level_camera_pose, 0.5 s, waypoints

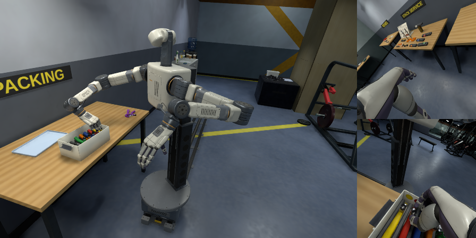R -518 647 1103, 6 95 31, 96 3 -27, 10, tips 15 29 124, 15 65 125, 7 43 73, -10 41 65, -22 41 58. L -68 465 589, 0 100 0, 76 0 65, 96, tips 15 12 123, 21 -106 124, 4 -106 125, -13 -107 122, -28 -104 102. Base. Camera 767, 3 44 90, 100 -7 0
R370662526506595531596503473010t500500500i500500500m500500500r500500500l500500500 L483616397500600500576500565096t500500500i500500500m500500500r500500500l500500500 B500500500

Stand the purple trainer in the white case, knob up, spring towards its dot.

R378654553505599514586503449017t500495500i500504500m500501501r500500501l501499501 L483616397500600500577500564096
